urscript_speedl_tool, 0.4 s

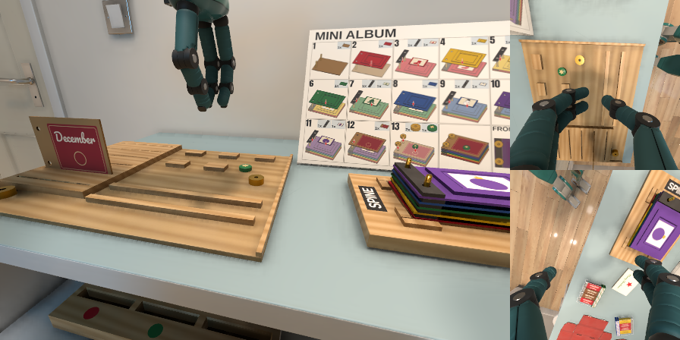R 327 -9 85, 0 100 0, -20 0 98, 114, tips 0 -66 145, 12 65 147, -12 65 147. L -59 18 314, 3 100 1, -26 2 -97, 18, tips 0 18 146, 12 -17 147, -12 -17 147. Base. Head 30 21. Camera 1020, 0 36 93, 100 0 0

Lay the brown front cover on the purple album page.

speedl(in_tool([0.000, 0.000, 0.000, 0.00, 0.00, 0.00]), a=5) # right
rq_move(24) # right
set_thumb([0.000, 0.000, 0.000]) # right
set_index([0.000, 0.000, 0.000]) # right
set_middle([0.000, 0.000, 0.000]) # right
speedl(in_tool([-0.227, 0.010, -0.016, 0.00, -0.02, -0.01]), a=5) # left
rq_move(219) # left
set_thumb([0.000, 0.000, 0.000]) # left
set_index([0.000, 0.000, 0.000]) # left
set_middle([0.000, 0.000, 0.000]) # left
set_base([0.000, 0.000, 0.000])
set_head([0.00, 0.00])
